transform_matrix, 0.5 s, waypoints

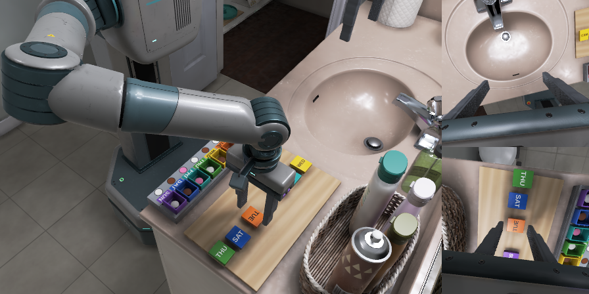R 648 -223 50, 0 0 -100, -100 -8 0, 57. L 550 282 243, 0 0 -100, 0 -100 0, 128. Camera 899 -579 726, -47 48 -74, 71 70 0
right matrix: 0.077 -0.997 0.001 0.648 -0.997 -0.077 -0.003 -0.223 0.003 0.000 -1.000 0.050; gripper: 0.057
left matrix: 1.000 0.001 -0.002 0.550 0.001 -1.000 0.001 0.282 -0.002 -0.001 -1.000 0.243; gripper: 0.128

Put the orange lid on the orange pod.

right matrix: 0.077 -0.997 0.001 0.647 -0.997 -0.077 -0.003 -0.222 0.003 -0.001 -1.000 0.030
left matrix: 1.000 0.001 -0.001 0.550 0.001 -1.000 0.001 0.283 -0.001 -0.001 -1.000 0.243
